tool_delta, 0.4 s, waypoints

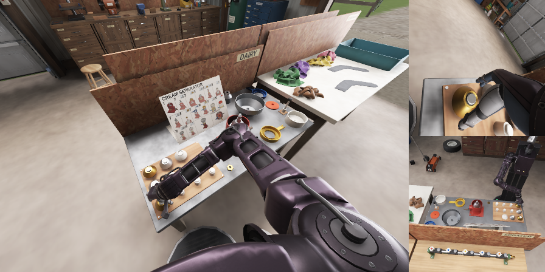R -187 628 163, 9 100 -2, -97 9 21, 81, tips 13 -8 104, 20 87 105, 5 86 105, -8 34 56, -18 33 49. Base. Head -18 50. Camera 680, 0 77 64, 100 0 0

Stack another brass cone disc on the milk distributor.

R500502537500501500500t500500500i500500500m500500500r500500500l500500500
